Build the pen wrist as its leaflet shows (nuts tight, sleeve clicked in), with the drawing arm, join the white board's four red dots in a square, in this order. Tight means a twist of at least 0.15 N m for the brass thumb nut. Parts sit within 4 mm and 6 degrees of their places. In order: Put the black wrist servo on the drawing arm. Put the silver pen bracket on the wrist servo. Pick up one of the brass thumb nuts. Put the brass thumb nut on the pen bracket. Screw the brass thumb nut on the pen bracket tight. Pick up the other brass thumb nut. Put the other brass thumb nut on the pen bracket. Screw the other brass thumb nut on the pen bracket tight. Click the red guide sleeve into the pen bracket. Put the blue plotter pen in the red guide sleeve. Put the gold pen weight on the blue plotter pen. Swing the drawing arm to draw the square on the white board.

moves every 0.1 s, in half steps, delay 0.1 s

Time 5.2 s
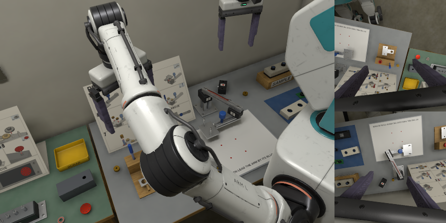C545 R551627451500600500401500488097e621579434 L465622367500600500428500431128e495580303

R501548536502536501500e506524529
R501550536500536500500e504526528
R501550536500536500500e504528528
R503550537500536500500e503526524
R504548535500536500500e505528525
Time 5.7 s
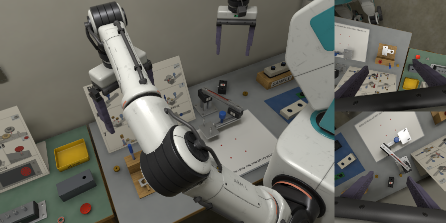C545 R551643462500600500403500526097e622586441 L465622367500600500428500431128e495580303

R502548534500536500500e502530526
R500550535502538501500e502534528
R502550534502538501500e503532524
R502550534500536500500e502530520
R502550534500536500500e500534521
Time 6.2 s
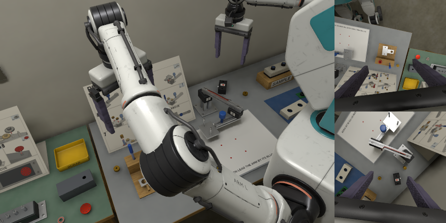C545 R552656472500600500419500559097e623594448 L465622367500600500428500431128e495580303

R502552534500536500500
R502552534500536500500
R502550534502536501500e499532516
R503550532502536501500e500536519
R502552534500536500500e496528511
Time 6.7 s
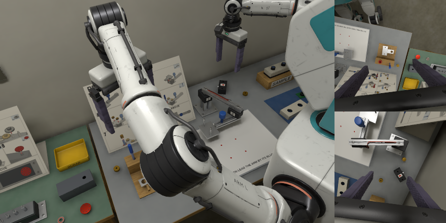C545 R552669480501600500441501581097e622603453 L465622367500600500428500431128e495580303

R503552532500536500500
R501552532502536501500
R501550532502536501500e495532511
R501552532499536502500e496540513
R503554532500536500500
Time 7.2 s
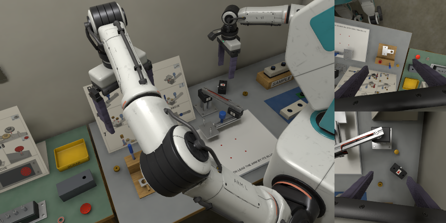C545 R553685490501600500476500597097e619611456 L465622367500600500428500431128e495580303

R501554530502536501500
R502552528502536501500
R502552526500536500500
R501552523500534500500
R500542515502526501500
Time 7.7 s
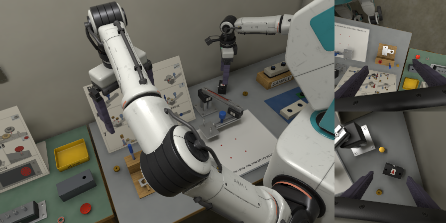C545 R553699498500600499511501599097e615620458 L465622367500600500428500431128e495580303

R500526506502516501500
R499512502
hold
R500500500500500500500
hold
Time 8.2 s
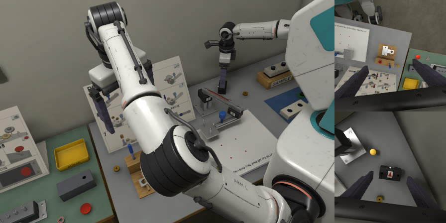C545 R553706500500600500524500597097e614623459 L465622367500600500428500431128e495580303

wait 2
R500510500
R500520500
R500530500
R498536499
R498538499
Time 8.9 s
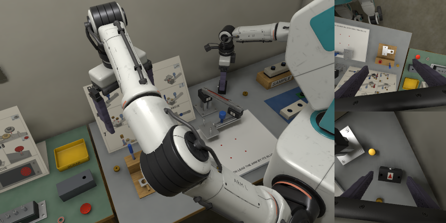C545 R553711500500600500524500597097e614625459 L465622367500600500428500431128e495580303

R500536500499500502480
R500526500
R502518501
R499508502
hold
